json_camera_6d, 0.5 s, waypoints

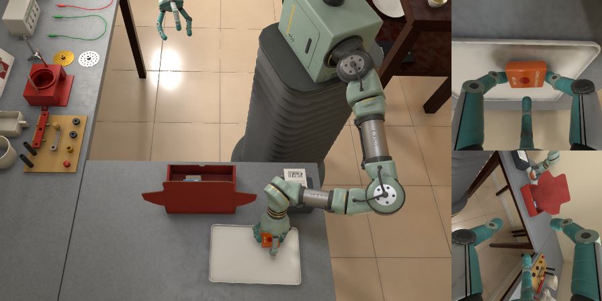R -175 -430 1317, 22 97 2, -73 18 -66, 89, tips 0 -53 147, 45 26 147, -45 26 147. L 150 309 1202, -3 79 61, 86 -29 42, 57, tips 0 40 147, 34 -21 146, -26 -15 145. Base. Camera 1236, 4 -47 -88
{"right": {"position": [-0.175, -0.430, 1.317], "rotation": [0.652, -0.133, -0.747, -0.725, 0.179, -0.665], "gripper": 0.089, "thumb": [0.000, -0.053, 0.147], "index": [0.045, 0.026, 0.147], "middle": [-0.045, 0.026, 0.147]}, "left": {"position": [0.150, 0.309, 1.202], "rotation": [-0.508, -0.540, 0.671, 0.861, -0.291, 0.418], "gripper": 0.057, "thumb": [0.000, 0.040, 0.147], "index": [0.034, -0.021, 0.146], "middle": [-0.026, -0.015, 0.145]}, "base": [0.000, 0.000, 0.000]}

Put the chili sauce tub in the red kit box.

{"right": {"position": [-0.175, -0.430, 1.317], "rotation": [0.652, -0.133, -0.747, -0.725, 0.179, -0.665], "gripper": 0.089, "thumb": [0.000, -0.052, 0.147], "index": [0.045, 0.027, 0.147], "middle": [-0.045, 0.027, 0.147]}, "left": {"position": [0.166, 0.243, 1.168], "rotation": [-0.295, -0.666, 0.685, 0.951, -0.135, 0.279], "gripper": 0.042, "thumb": [0.000, 0.030, 0.145], "index": [0.024, -0.010, 0.144], "middle": [-0.024, -0.014, 0.143]}, "base": [0.000, 0.000, 0.000]}
